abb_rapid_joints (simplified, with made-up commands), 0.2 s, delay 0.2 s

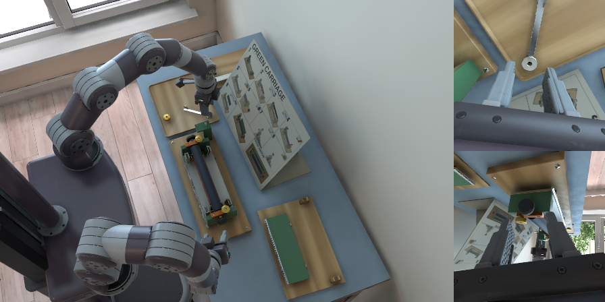R joints 29 17 43 117 88 46 163, 357 -166 138, 35 63 -69, -94 24 -25, 46. L joints 18 47 23 76 0 35 -57, 494 331 63, -1 -1 -100, 62 79 -1, 40. Torso joints 718. Base. Camera 270 -590 1474, 14 45 -88, 94 -34 -2
T_ROB_R: MoveAbsJ [28.5,17.1,43.1,117.3,87.8,46.5,163.3], v10, fine, tool0;
T_ROB_R: g_MoveTo 45.9;
T_ROB_L: MoveAbsJ [18.2,46.8,23.2,75.6,0.3,35.1,-56.7], v10, fine, tool0;
T_ROB_L: g_MoveTo 40.0;
Set_torso [717.7];
Set_base [0.0,0.0,0.0];

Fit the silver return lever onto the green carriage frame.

T_ROB_L: MoveAbsJ [18.5,49.7,23.8,74.1,0.3,33.2,-56.5], v100, fine, tool0;
Set_base [0.0,0.1,0.0];
